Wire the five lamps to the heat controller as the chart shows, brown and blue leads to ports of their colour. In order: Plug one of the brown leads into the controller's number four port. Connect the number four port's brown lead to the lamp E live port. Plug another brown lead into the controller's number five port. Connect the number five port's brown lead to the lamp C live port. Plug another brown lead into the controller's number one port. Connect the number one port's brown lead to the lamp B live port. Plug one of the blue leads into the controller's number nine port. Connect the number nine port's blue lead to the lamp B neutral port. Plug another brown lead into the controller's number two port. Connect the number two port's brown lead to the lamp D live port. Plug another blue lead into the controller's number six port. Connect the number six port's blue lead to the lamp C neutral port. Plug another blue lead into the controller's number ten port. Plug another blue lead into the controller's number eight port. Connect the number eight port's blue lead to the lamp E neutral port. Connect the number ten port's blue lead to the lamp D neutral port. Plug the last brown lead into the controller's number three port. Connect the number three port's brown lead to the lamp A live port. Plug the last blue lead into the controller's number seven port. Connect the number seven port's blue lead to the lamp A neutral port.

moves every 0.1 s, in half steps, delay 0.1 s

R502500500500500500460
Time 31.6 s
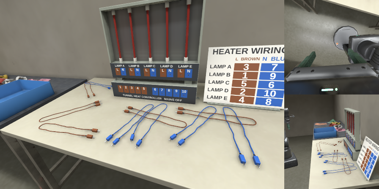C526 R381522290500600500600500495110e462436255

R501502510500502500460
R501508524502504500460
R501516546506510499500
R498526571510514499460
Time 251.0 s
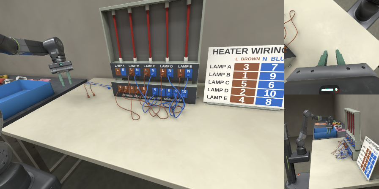C526 R387565431520591463412500453027e359484365

hold
hold
hold
hold
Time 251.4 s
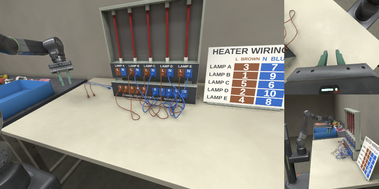C526 R387565431520591463412500453027e358484367

R504504509
R509510524
R514518547
R521526567
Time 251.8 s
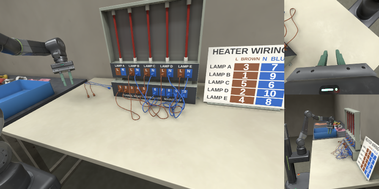C526 R388566435520591463412500453027e358485369

R527534584
R530540594
R529542597
R529542593
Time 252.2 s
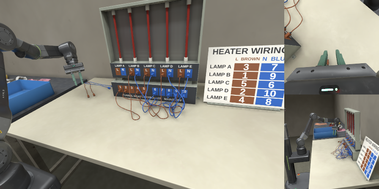C526 R395575458520591462412500453027e362499393

R526542581
R521542567
R515536546
R509530529
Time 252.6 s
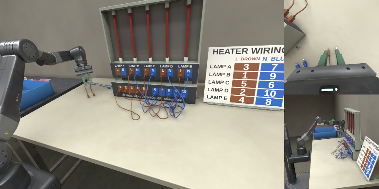C526 R399584472520591462412500453027e364511406

R506522517
R505516511
R503508505
R501502502
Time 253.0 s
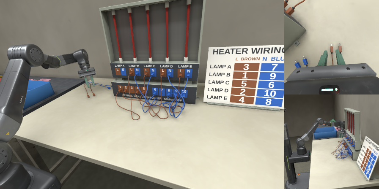C526 R401589476520591463412500453027e365517411

hold
R501500497
R501500497
R501498497500502500500
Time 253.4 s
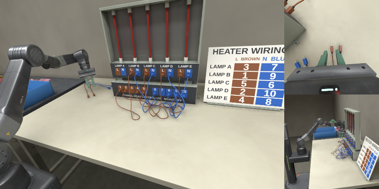C526 R401589476520591463412500453027e365517411

hold
hold
R501510497
R504524494
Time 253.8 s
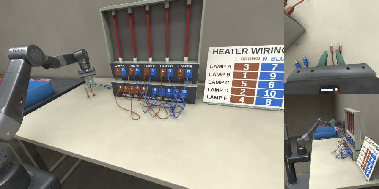C526 R401589476520591463411500454027e365517411

R504538489
R506544488
R506542488500502500500
R505534491
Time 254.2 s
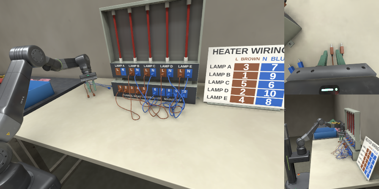C526 R402598475519591462411500454027e366518412

R502520495
R500510496
R501504497
hold
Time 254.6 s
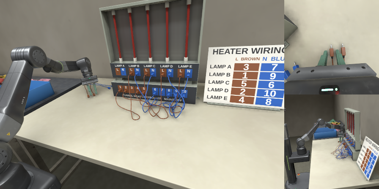C526 R402603474519591462411500454027e366519412

R501498497500500500473
R499498498
hold
hold
hold
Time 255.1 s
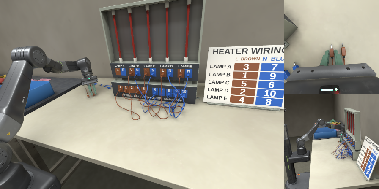C526 R402603474519591462411500454012e366519412

hold
hold
hold
R501490497502492499500
R501478497502484499500
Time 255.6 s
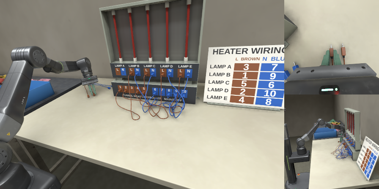C526 R402603474519591462411500454012e366519412

R501462497500476500500
R503452496498466501500
R507444492500456500500
R512444488500448500500
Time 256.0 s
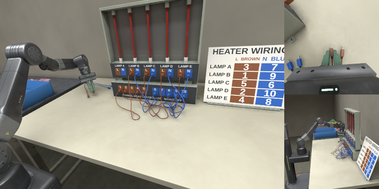C526 R403595474526591466421500438012e364514408

R522450481500440500500
R532458474499436498500
R541460460501432497500
R545464447502430499500
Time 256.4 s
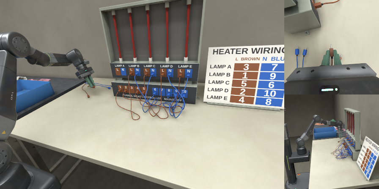C526 R407585470538590481456500410012e363502397

R552468428500430500500
R558474417499430498500
R560480409500432500500
R561482402500436500500
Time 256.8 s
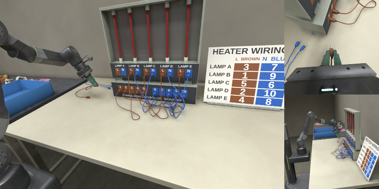C526 R419578455543590504509500400012e365487374

R562482399499442498500
R561482402499446498500
R561484402499448498500
R561486402499452498500
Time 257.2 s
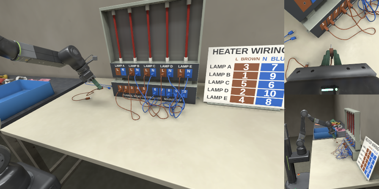C526 R434574431536590526557501418012e367478347

R564492416499454498500
R567502437499456498500
R573518467497458499500
R573530496497462499500
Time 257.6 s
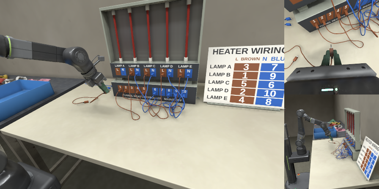C526 R449574414525589537582501442012e372478343

R567538523500468500500
R556538537500476500500
R537528535499484498500
R521516530501492497500
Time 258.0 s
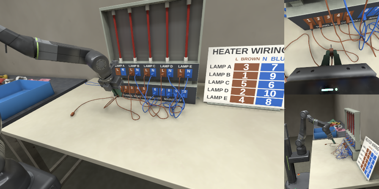C526 R462581419517590541592501460012e384482351

R510508520502496499500
R502506514
hold
R499500503
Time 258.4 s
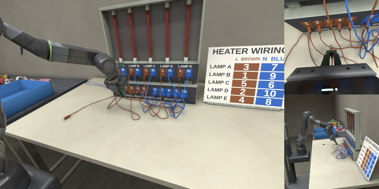C526 R466584424516590542593500464012e388485356

hold
R498498501
hold
hold
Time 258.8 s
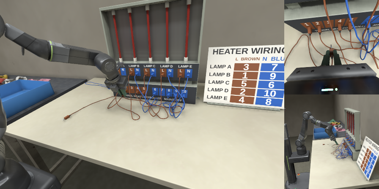C526 R466584424516590542593500464012e389485356

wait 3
R497498499
hold
hold
R503510521500498500500
R512522543
R515526549
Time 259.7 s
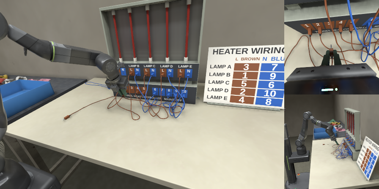C526 R467587429515590542594500465012e391487360

R515522544
R514514542
R514508542
R510502535
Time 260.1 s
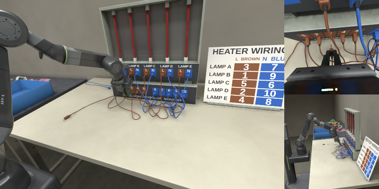C526 R471591439515590542594500465012e396492368

R509498527499500498500
R508498521
R506498517
R503498516
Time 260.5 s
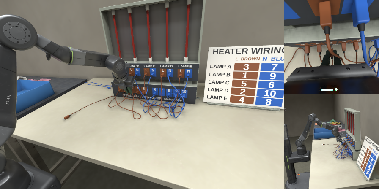C526 R473591445516590541594500465012e398494371

R504498518
R505500524
R506498522
R504498518
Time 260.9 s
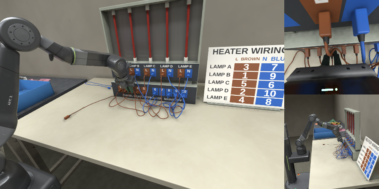C526 R474591447515590541594500465012e399496373

hold
hold
R501498511
R500498509
R499498503497500499500
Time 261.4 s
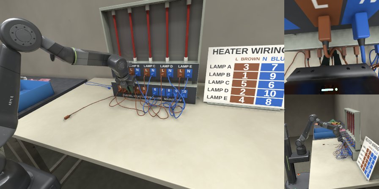C526 R474591448515590541594500465012e399496373

R497498499496500500500
R496498497
hold
hold
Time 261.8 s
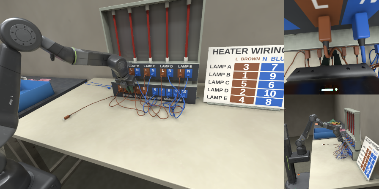C526 R474591448515590541594500465012e399496373

hold
hold
R496498497496498502515
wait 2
R496498497496500500500
hold
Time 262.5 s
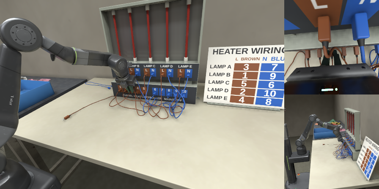C526 R474591447514590541594501465020e399496373

hold
hold
hold
R494490492
R491484482497496499500
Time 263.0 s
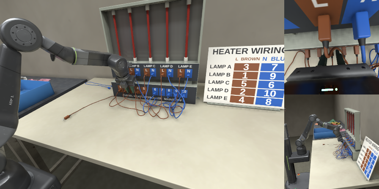C526 R474591447515590540594500465027e399496373

R484472468499492498500
R478464455500486500500
R468458447500472500500
R461456441498458501500
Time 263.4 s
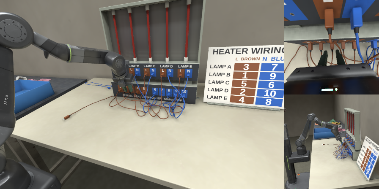C526 R471586441512590541596500471027e396492368

R453458443498442501500
R446460448500430500500
R441468455500426500500
R435474462500424500500
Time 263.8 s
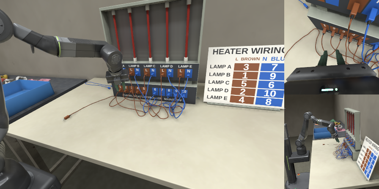C526 R460576427492591542598499520027e391486357

R427484473498422501500
R422492480498422501500
R417498484500422500500
R415500485501422502500
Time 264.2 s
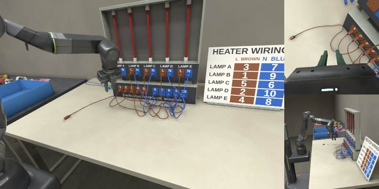C526 R444573422471591530570499571027e388485356

R413500486498422501500
R416502487498424501500
R416502487500424500500
R418500486500424500500
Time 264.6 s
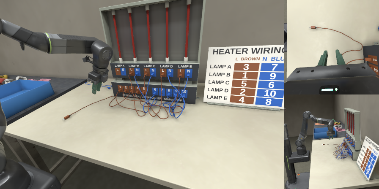C526 R427573419459591511525500597027e384484358

R416500487498424501500
R416500487498424501500
R418502486500426500500
R422506485500430500500
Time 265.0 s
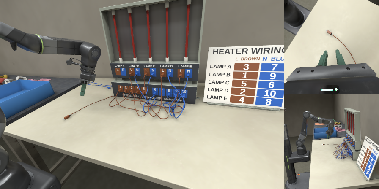C526 R407574416462591483460500592027e374483360

R429514486501440502500
R438522486501452502500
R454526487500468500500
R467526487500482500500
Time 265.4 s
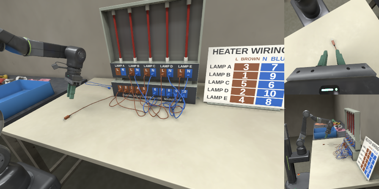C526 R393577414471591470427500569027e369482360

R480522490500492500500
R486514494500496500500
R491508495
R496504497500498500500
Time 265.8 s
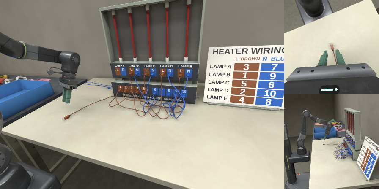C526 R387582412474591467421500561027e366482360

R499502498
hold
hold
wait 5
R497514495
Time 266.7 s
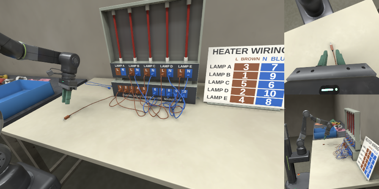C526 R387583412474591466421500561027e366482360

R496532491
R491552486500502500500
R488566484
R490564485
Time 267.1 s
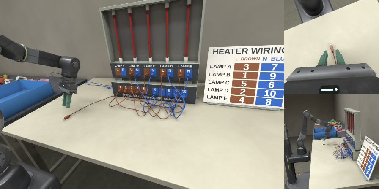C526 R386590410474591466421500561027e367483362

R492554488502502499500
R494536492
R497518495
hold
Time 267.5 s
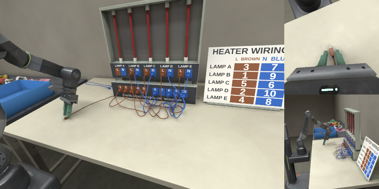C526 R384602408474591467422500562027e368485367

R499502498
R499500498500500500473
hold
hold
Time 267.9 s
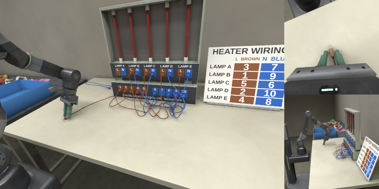C526 R384603407474591467422500562027e368485368

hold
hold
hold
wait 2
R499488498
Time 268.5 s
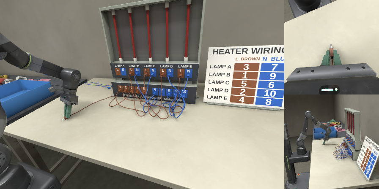C526 R384603407474591467422500562012e368485368

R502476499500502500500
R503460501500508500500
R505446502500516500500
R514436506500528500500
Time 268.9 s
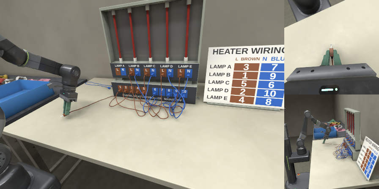C526 R385596408473591468425500566012e367484365

R523436516501542502500
R535444523499558503500
R544452527498568501500
R552460530500572500500
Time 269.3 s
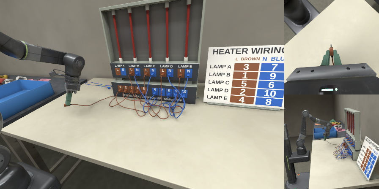C526 R393582413461590483460500592012e370481357

R555468531500574500500
R558474532500576500500
R560478533500576500500
R561480535500576500500
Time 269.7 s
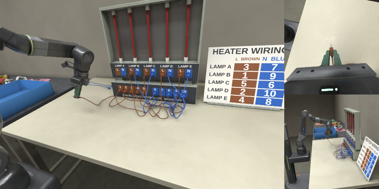C526 R404576419457590504510500599012e373481355

R561480535500576500500
R561480535502576499500
R560480533502576499500
R560478533502574499500
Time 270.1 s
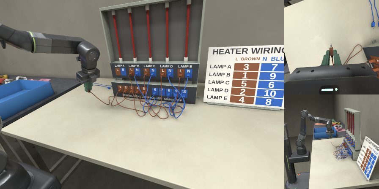C526 R418572427467590527564500577012e376481352

R562478532500574500500
R560478533500576500500
R561480535502576499500
R559480536502574499500
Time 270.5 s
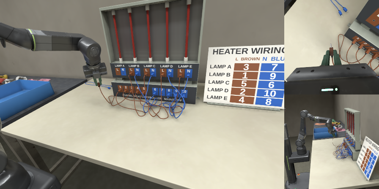C526 R434567436490590542598501522012e376481352

R557480535500570500500
R550484538499560498500
R541488540501550497500
R528492535502534499500
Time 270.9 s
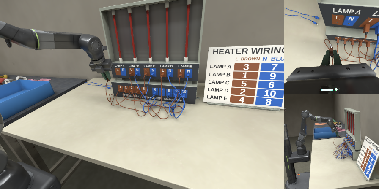C526 R445564444509590542598500479012e377482355

R517496530500518500500
R509498522500510500500
R504500513
R502498508502502499500
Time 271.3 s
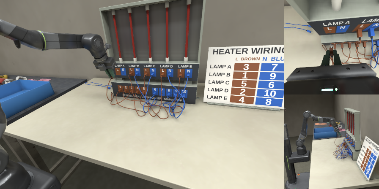C526 R448563450514590541594500466012e379484360

hold
R500498500
hold
hold
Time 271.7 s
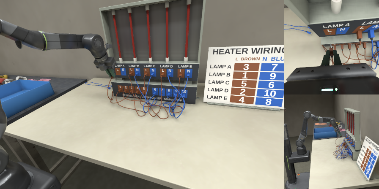C526 R449563451515590541594500465012e379484361

hold
hold
hold
hold
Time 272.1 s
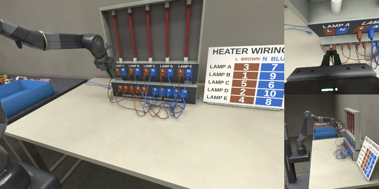C526 R449563451515590541594500465012e379484361

R496498497
hold
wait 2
R487504500498494501500
R470512501496486502500
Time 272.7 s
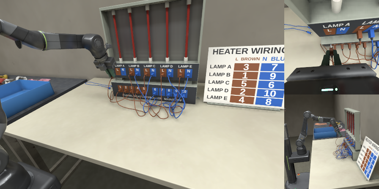C526 R448564451515590541594500466012e379484361

R445526506494474501500
R424536508492462502500
R406546508489450501500
R393552509489444501500
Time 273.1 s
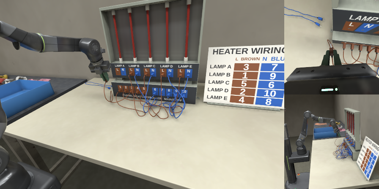C526 R435571452504592539599500489012e377484362

R390556511488442499500
R394558511488442499500
R409566509488444497500
R427572506489448496500
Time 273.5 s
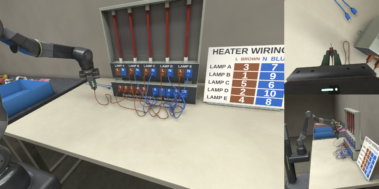C526 R409586455489596527592500538012e373486369

R455570499492456497500
R480562494494466496500
R496548491496478497500
R504532489497488499500
